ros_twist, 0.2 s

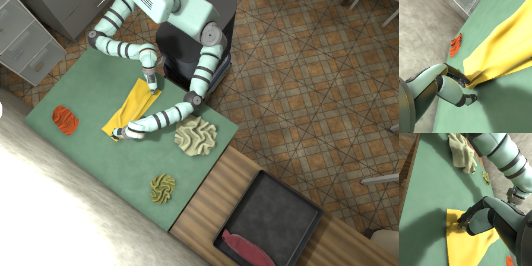R 505 94 24, 15 -15 -98, 69 73 0, 0, tips 11 31 104, 18 40 105, 6 42 105. L 780 120 20, 17 0 -99, -41 91 -7, 27, tips 13 -20 104, 18 -58 105, 4 -60 105. Base. Camera 798 600 1245, -20 -15 -97, -57 82 -1

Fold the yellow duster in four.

right_twist: {linear: {x: 0.001, y: 0.003, z: 0.002}, angular: {x: 0.12, y: 0.10, z: 0.27}}
right_gripper: {position: 0.000}
right_thumb: {thumb_x: 0.000, thumb_y: 0.000, thumb_z: 0.000}
right_index: {index_x: 0.000, index_y: 0.000, index_z: 0.000}
right_middle: {middle_x: 0.000, middle_y: 0.000, middle_z: 0.000}
left_twist: {linear: {x: 0.001, y: 0.035, z: 0.016}, angular: {x: -0.01, y: 0.00, z: 0.04}}
left_gripper: {position: 0.026}
left_thumb: {thumb_x: 0.000, thumb_y: 0.000, thumb_z: 0.000}
left_index: {index_x: 0.000, index_y: 0.000, index_z: 0.000}
left_middle: {middle_x: 0.000, middle_y: 0.000, middle_z: 0.000}
cmd_vel: {linear: {x: 0.000, y: 0.000}, angular: {z: 0.00}}
